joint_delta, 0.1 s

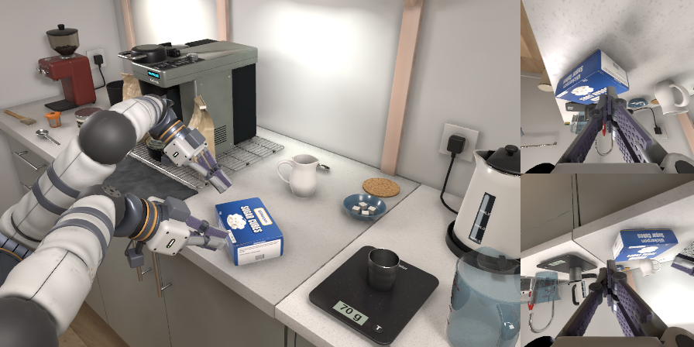R joints 153 -4 85 96 -101 -60 92, 410 197 129, 66 44 -61, -44 88 17, 0. L joints 158 -3 -80 105 85 -94 -119, 408 440 104, 66 -25 -71, 40 92 4, 0. Torso joints 388. Camera 468 -436 609, 3 88 -48, 100 -4 0

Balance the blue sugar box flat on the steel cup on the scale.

R476490455523359551573501 L505507489558551511511501
